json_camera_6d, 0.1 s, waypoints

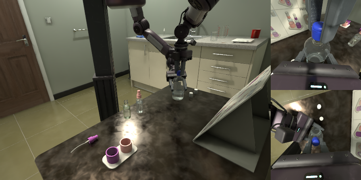R 237 -96 836, 6 91 42, 58 31 -75, 27. L 243 -7 865, 1 80 -60, -100 4 4, 63. Base. Camera 436, -6 -91 -42
{"right": {"position": [0.237, -0.096, 0.836], "rotation": [0.813, -0.285, 0.508, 0.580, 0.309, -0.754], "gripper": 0.027}, "left": {"position": [0.243, -0.007, 0.865], "rotation": [-0.059, -0.599, -0.798, -0.998, 0.040, 0.044], "gripper": 0.063}, "base": [0.000, 0.000, 0.000]}

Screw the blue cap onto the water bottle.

{"right": {"position": [0.238, -0.095, 0.836], "rotation": [0.997, -0.071, 0.021, 0.049, 0.415, -0.909], "gripper": 0.018}, "left": {"position": [0.243, -0.008, 0.864], "rotation": [-0.061, -0.599, -0.798, -0.998, 0.042, 0.044], "gripper": 0.053}, "base": [0.000, 0.000, 0.001]}
